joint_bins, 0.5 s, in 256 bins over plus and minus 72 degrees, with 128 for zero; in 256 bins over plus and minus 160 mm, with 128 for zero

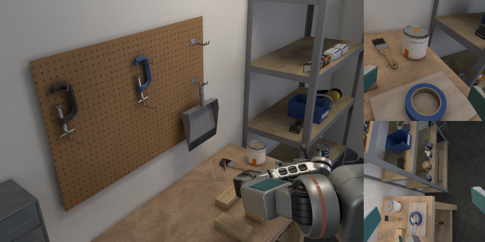R joints 152 48 -84 102 -124 136 44, 426 -289 651, 68 0 -73, -45 -78 -42, 144. L joints 65 24 -81 117 49 -127 -52, 633 118 179, 89 16 -43, 15 -99 -5, 144. Torso joints 357. Camera -839 732 1176, 89 -5 -44, -7 -100 -4

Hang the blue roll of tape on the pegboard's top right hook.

128 128 128 128 128 128 128 255 127 129 124 117 122 154 117 255 128
